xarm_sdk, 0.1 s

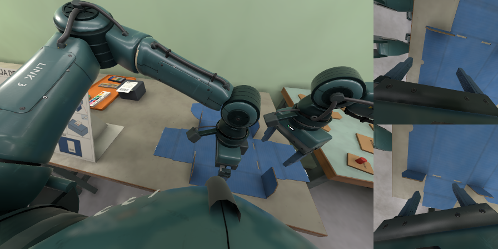R 370 -208 116, 0 0 -100, 87 49 0, 80. L 304 -42 94, 0 0 -100, 100 2 0, 110. Base. Head 12 46. Camera 108 17 443, 68 14 -72, 21 -98 0
right.set_servo_cartesian([370.0, -207.6, 116.5, 179.8, 0.2, 119.0])
right.set_gripper_position(615)
left.set_servo_cartesian([303.8, -41.9, 93.9, -179.8, 0.1, 91.4])
left.set_gripper_position(847)
base.move(0.0, 0.0, 0.0)
head.move(12.0, 46.1)

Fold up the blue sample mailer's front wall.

right.set_servo_cartesian([355.6, -207.6, 115.5, 179.8, 0.2, 112.5])
right.set_gripper_position(723)
left.set_servo_cartesian([304.1, -42.1, 93.9, -179.8, 0.1, 91.4])
left.set_gripper_position(850)
